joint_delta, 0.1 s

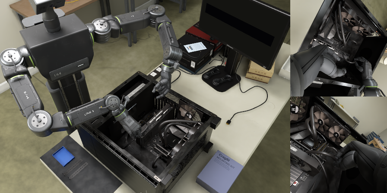R joints 66 7 -88 93 27 -73 78, 505 130 197, 6 12 -99, 96 26 9, 2, tips 13 30 105, 19 41 104, 5 47 105, -8 37 47, -18 35 42. L joints 67 89 -74 114 115 -56 100, 440 286 315, 11 -94 -31, -29 -33 90, 18, tips 13 -18 104, 12 -61 105, 5 -36 62, -8 -34 55, -18 -33 50. Torso joints 776. Base. Camera 1099 -192 1169, -58 36 -73, 55 83 -2

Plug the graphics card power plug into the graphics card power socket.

R492502488489491518507498t501510497i500499499m500495498r500500500l500500500 L500500500500501500499501t500500500i500500500m500500500r500500500l500500500 B500500500
